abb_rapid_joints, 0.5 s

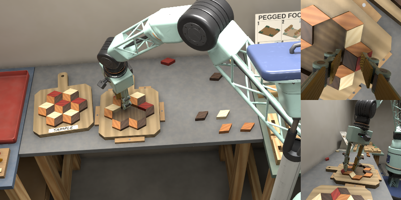R joints -53 45 89 -14 40 124, 610 691 855, 20 0 -98, 85 50 17, 46. Torso joints 23. Base. Camera -634 521 2285, 65 3 -76, -3 -100 -6
MoveAbsJ [-53.4,44.8,89.2,-14.3,39.8,124.0], vmax, fine, tool0;
g_MoveTo 46.4;
Set_torso [23.1];
Set_base [0.0,0.0,0.0];

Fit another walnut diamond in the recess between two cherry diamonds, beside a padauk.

MoveAbsJ [-53.0,45.2,88.3,-14.0,40.2,123.3], vmax, fine, tool0;
Set_base [0.1,0.0,0.0];
